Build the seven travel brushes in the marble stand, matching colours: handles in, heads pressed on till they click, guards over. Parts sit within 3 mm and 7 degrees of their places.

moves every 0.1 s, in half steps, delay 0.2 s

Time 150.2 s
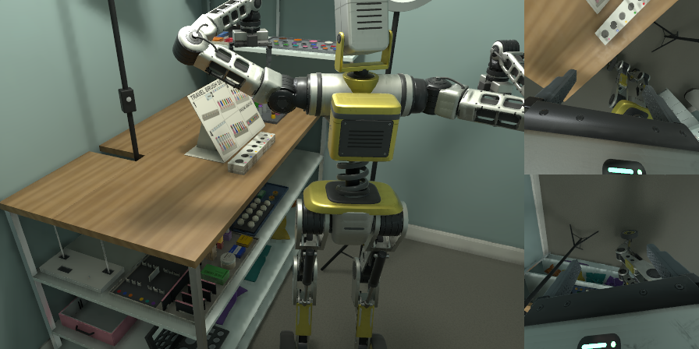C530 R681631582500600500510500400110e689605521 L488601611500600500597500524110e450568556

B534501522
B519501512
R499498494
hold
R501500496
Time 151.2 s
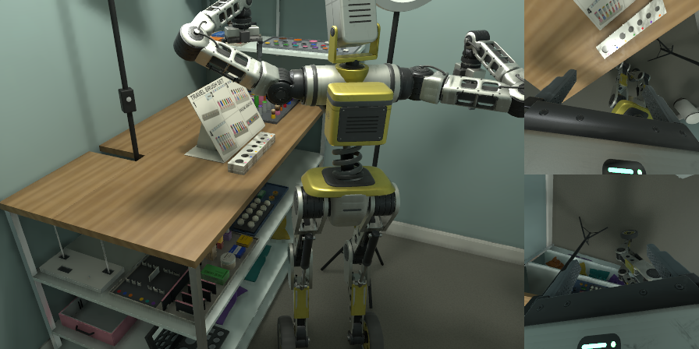C530 R677631610500600500518500402110e689605545 L483601623500600500595500532110e449568563

hold
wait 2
L498500502500500498500
L492498507503500495500
L488496510505500489500e493514492
L482496515507500485500e492518488
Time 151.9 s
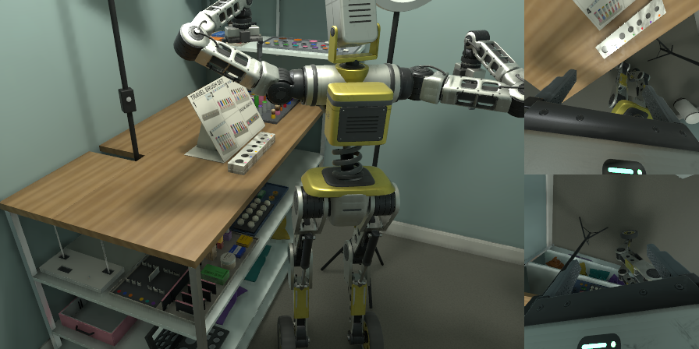C530 R677631610500600500518500402110e689605545 L482601624501600500595499532110e448569563

L477494520510500482500e490524490
L470494524511500478500e486532491
L465498527514502474500e485538493
L460500530516502473500e483546494
L455504535519502471500e484548498
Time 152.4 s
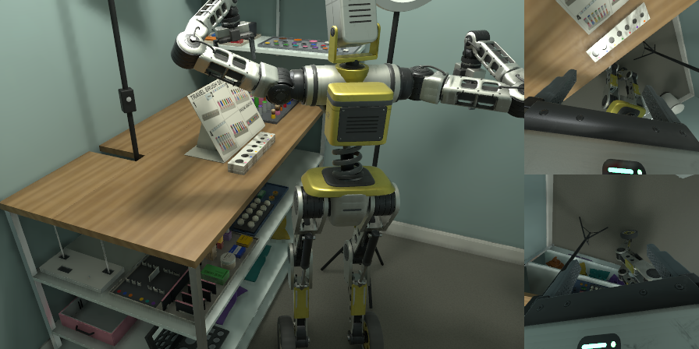C530 R677631610500600500518500402110e689605545 L476600629519598509593479531110e445577561

L452508541521504472500e485550505
L451514544523506472500e485552513
L450520548523506472500e486554517
L453526553522506474500e488552528
L456532560523508479500e488550534
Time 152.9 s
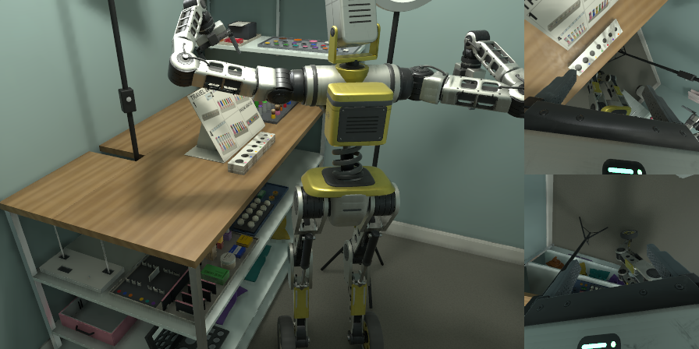C530 R677631610500600500518500402110e689605545 L463602639545585526584449520110e441591563

L461538565523510480500e493548541
L468540569522510484500e495540548
L476542572521510490500
L481538574522510495500
L487536575520510500500e505526559
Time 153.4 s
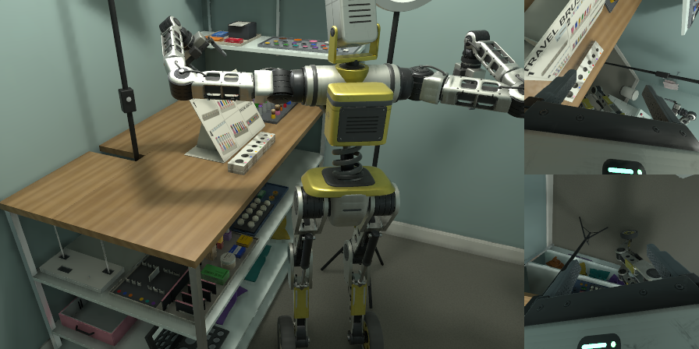C530 R677631610500600500518500402110e689605545 L452611657563568537573432499110e439605576

L492532572518510504500e505490550
L493524568517508508500
L492520564516508512500e509488549
L493516560515508516500
L492504554515508516500
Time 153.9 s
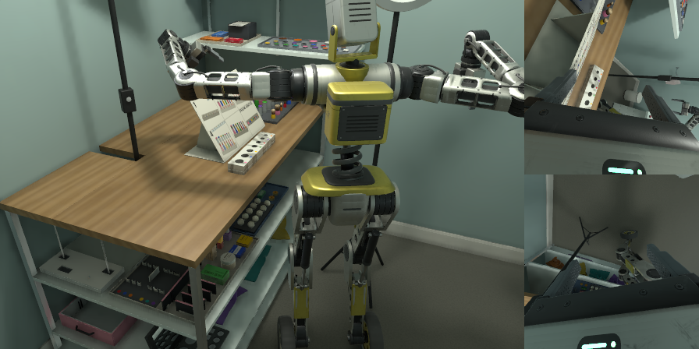C530 R677631610500600500518500402110e689604545 L449620676566562542574435480110e441607592

L492504545513506517500
L489498539511504517500
L489494532509504516500
L492494527507504514500
Re502500500 L493494521508502512500e502442500
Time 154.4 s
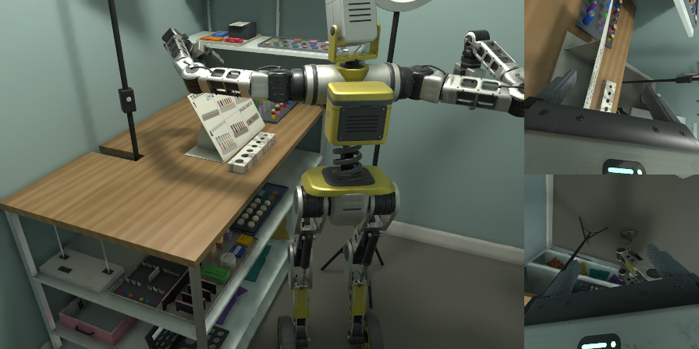C530 R677631610500600500518500402110e689604545 L447621689559567545581450468110e446605604

L493494515506502510500e499442494
L486492507505498507500
hold
hold
hold
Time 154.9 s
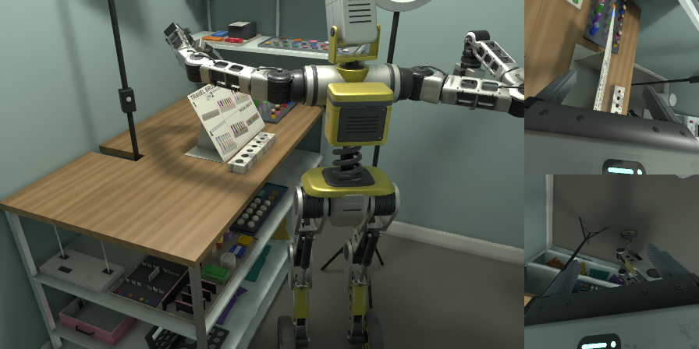C530 R677631610500600500518500402110e689605545 L445619694554570547584459464110e446597604

hold
L500510500
L500522500500502502460
L500534500500502502460
L500540500500500500460
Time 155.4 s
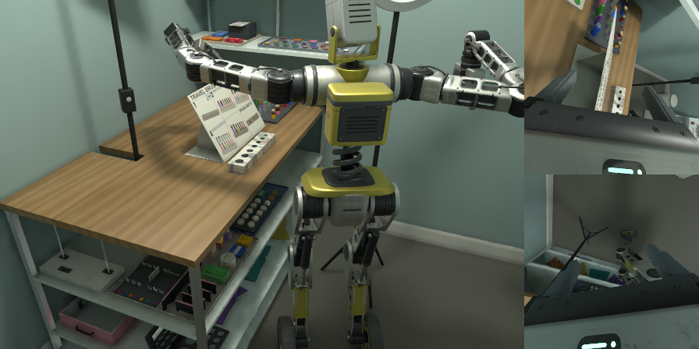C530 R677631610500600500518500402110e689605545 L445621694554570547584459464110e446598604

L500536500500500500480
L500526500
hold
L500504500
hold
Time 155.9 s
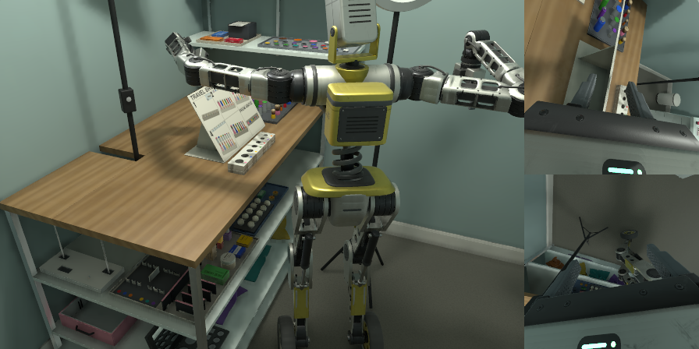C530 R677631610500600500518500402110e689605545 L445630694554570547584460464050e445601603

hold
L507512497
L516526493
L521538490
L523542489
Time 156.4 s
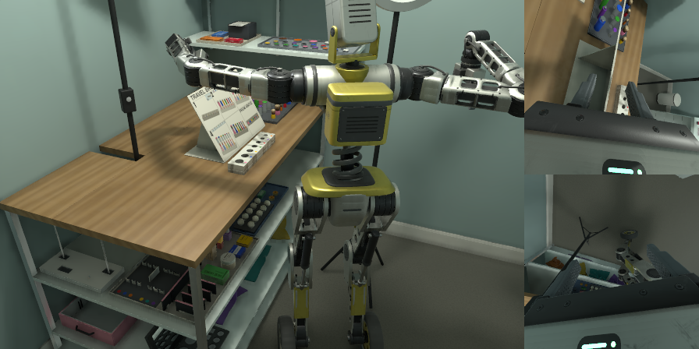C530 R677631610500600500518500402110e689605545 L446632694554570547584460464050e444602601

L519540490
L516532493
L509518496
hold
hold
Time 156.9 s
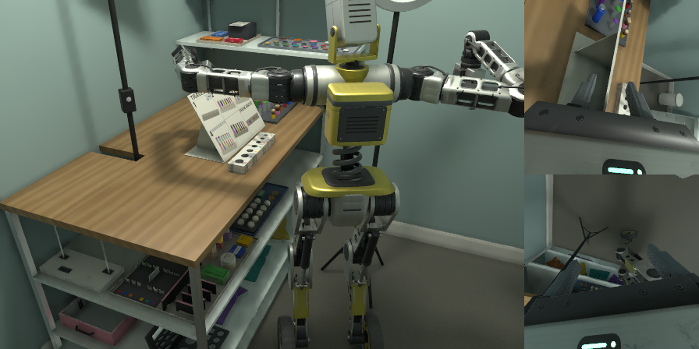C530 R677631610500600500518500402110e689605545 L451642691554570547584460464050e443605596

L500500500500500500460
L500500500500500500460
L500500500500500500464
hold
hold
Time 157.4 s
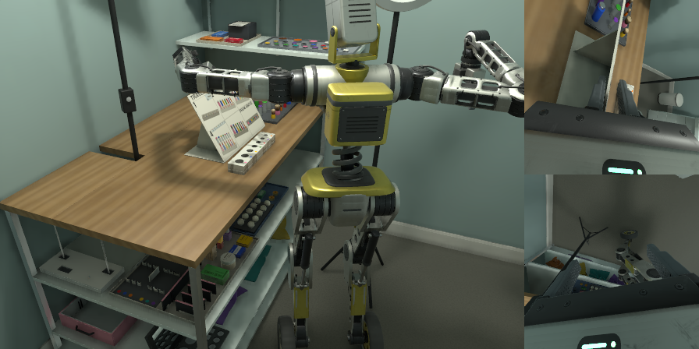C530 R677631610500600500518500402110e689605545 L452642691554570547584459464005e443605596

hold
L497488503501498504500
L496474499
L491472486
L487476466502496502500
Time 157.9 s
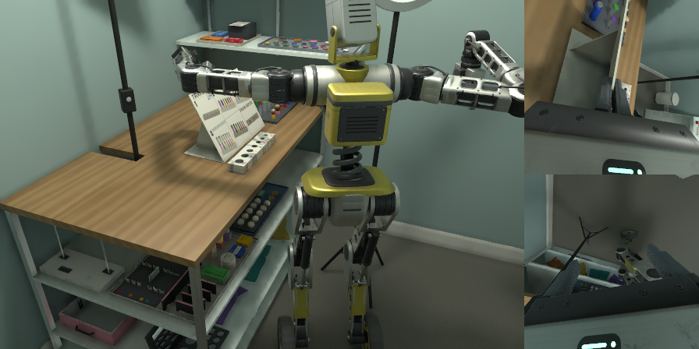C530 R677631610500600500518500402110e689605545 L451640691555570546583458464003e443605597

L476482443502494500500
L469490428502492500500
L466496421500492500500
L467496419498492498500
L467494419500492498500
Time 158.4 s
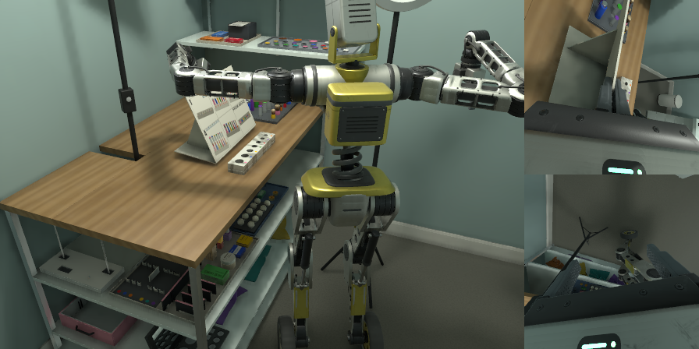C530 R677631610500600500518500402110e689605545 L445636677550571550586461469003e439604579

L467494419500492498500
L467496419500492500500e505502430
L466496421500492500500
L466494421500492498500
L467494419500492498500
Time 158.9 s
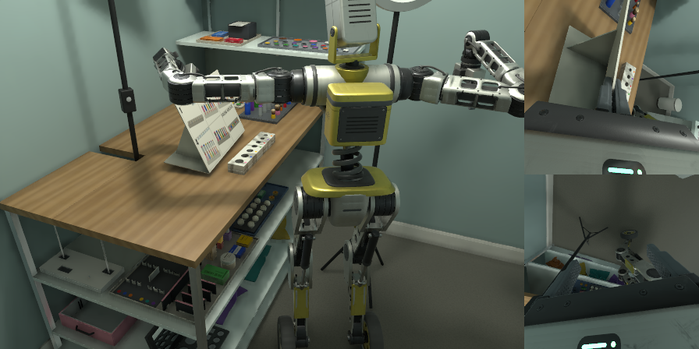C530 R677631610500600500518500402110e690605545 L436635655546571554589460476003e440604558

L467496419498492500500
L466496421498492500500
L466496421500492500500
L466496421500492498500
L464496420500492498500
